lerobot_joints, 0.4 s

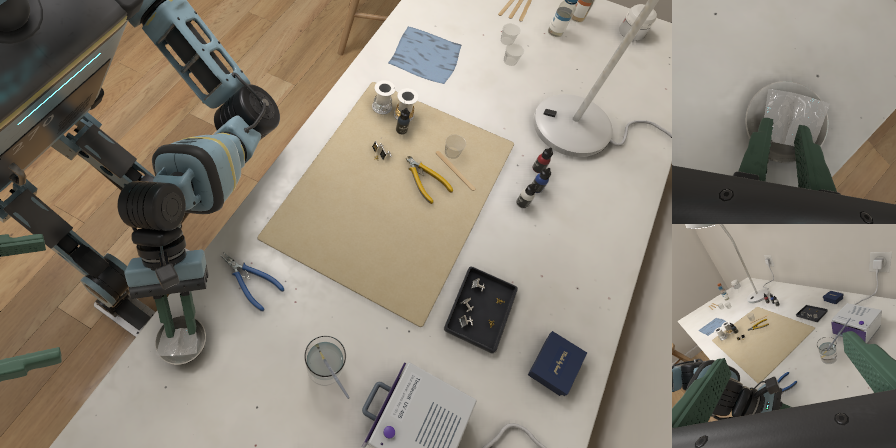R joints 79 71 -3 124 -72 60 1, 479 -269 1095, 59 74 -32, 76 -64 -8, 110. L joints 88 -3 -67 99 -148 83 31, 484 -175 769, 39 -48 -79, -78 -62 -1, 23. Torso joints 273. Camera 809 -292 1575, -22 44 -87, 87 49 3
{"right_j1.pos": 78.8, "right_j2.pos": 71.4, "right_j3.pos": -3.2, "right_j4.pos": 124.0, "right_j5.pos": -71.9, "right_j6.pos": 60.4, "right_j7.pos": 1.1, "right_grip.pos": 100, "left_j1.pos": 88.2, "left_j2.pos": -2.9, "left_j3.pos": -67.2, "left_j4.pos": 99.0, "left_j5.pos": -147.8, "left_j6.pos": 82.9, "left_j7.pos": 30.6, "left_grip.pos": 21, "t1.pos": 272.5}

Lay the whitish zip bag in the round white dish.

{"right_j1.pos": 78.8, "right_j2.pos": 71.4, "right_j3.pos": -3.1, "right_j4.pos": 124.0, "right_j5.pos": -71.8, "right_j6.pos": 60.4, "right_j7.pos": 1.1, "right_grip.pos": 100, "left_j1.pos": 92.6, "left_j2.pos": -3.2, "left_j3.pos": -62.7, "left_j4.pos": 105.3, "left_j5.pos": -142.9, "left_j6.pos": 91.8, "left_j7.pos": 32.8, "left_grip.pos": 54, "t1.pos": 272.6}
